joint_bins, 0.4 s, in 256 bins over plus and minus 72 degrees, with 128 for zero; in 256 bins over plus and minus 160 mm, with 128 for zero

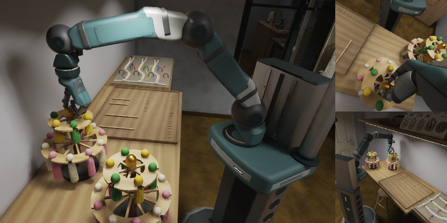R joints 20 34 69 78 -150, 610 -233 269, 39 -46 -80, -51 61 -60, 15, tips 15 26 124, 16 68 126, 6 43 74. Torso joints 648. Base. Camera 619 462 658, -40 -76 -51, -90 43 6

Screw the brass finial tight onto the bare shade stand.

128 129 127 129 133 0 128 132 127 128 124 127 128 128 126 128 128 128 128
